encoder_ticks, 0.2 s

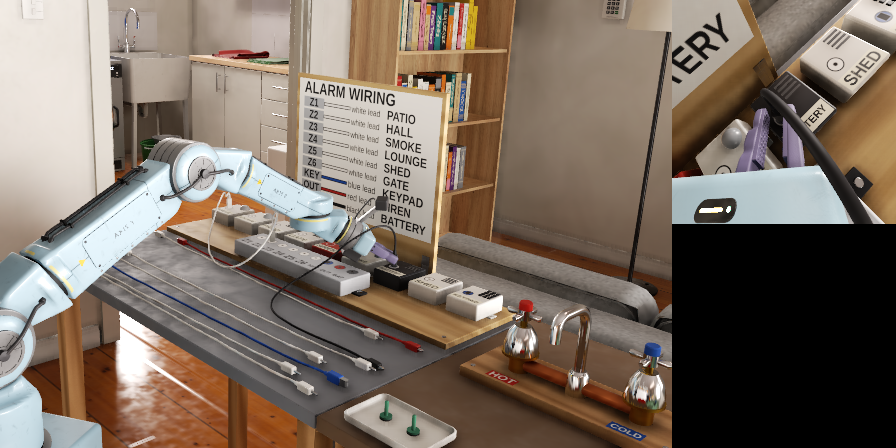R joints 25 56 -4 63 -85 40 -93, 716 -447 846, 33 -80 -50, -92 -38 1, 17. Torso joints 357. Base. Camera -759 -726 1344, 93 25 -28, 27 -96 4
2328,2686,2007,2761,1086,2500,989,17,357,0,0,2048

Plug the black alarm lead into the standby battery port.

2324,2678,2003,2775,1079,2493,1005,17,357,0,0,2048
